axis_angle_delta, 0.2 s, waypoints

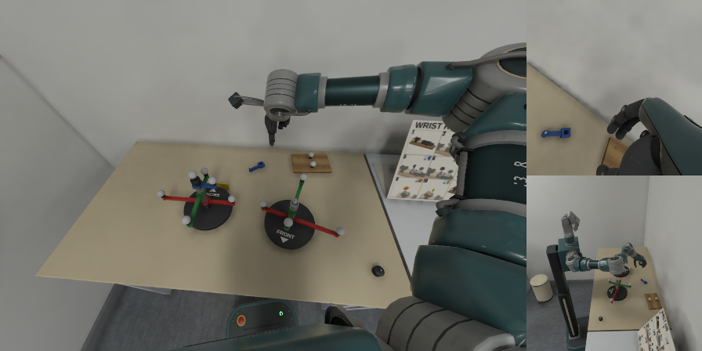R 585 -106 245, 1 0 -100, 98 -18 1, 42, tips 15 18 124, 24 75 125, 6 76 126, -10 40 66, -21 39 59. Base. Head -8 52. Camera 128 -14 630, 61 -8 -79, -14 -99 0

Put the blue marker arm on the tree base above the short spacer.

position: 1.7 0.5 -2.9; rotation: 0.01 0.01 1.00 7.5; thumb: 0.0 0.0 0.0; index: 0.0 0.0 0.1; ring: 0.0 0.0 0.0; little: 0.1 0.0 -0.1
head: 0.1 0.0
